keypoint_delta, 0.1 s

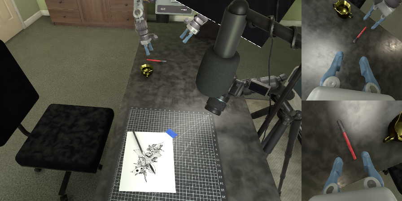R -6 691 1197, 29 95 -11, -36 0 -93, 46. L 213 586 1170, -58 81 -10, -23 -5 97, 40. Base. Camera 770, 0 70 72, 100 0 0

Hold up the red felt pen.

R502520495502497510520496505 L510521486493492507478486504
